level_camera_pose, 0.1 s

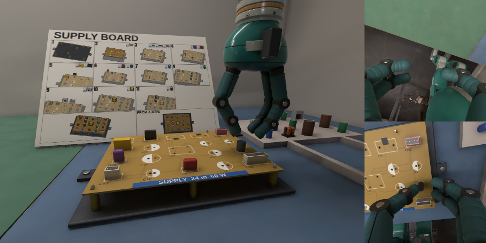R 105 78 259, 0 100 0, 99 0 10, 18, tips 0 -18 146, 12 17 146, -12 17 147. L -355 -53 17, -1 100 0, 89 1 46, 43, tips 0 31 130, 12 -29 130, -12 -29 131. Base. Head -11 15. Camera 149, 0 26 97, 100 0 0
R526519315500600500599500510018t500500500i500500500m500500500 L411487254499600500589501546043t500500500i500500500m500500500 B500500500 E500500

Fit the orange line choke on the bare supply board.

R534518321500600500593500536019m500501500 E499500
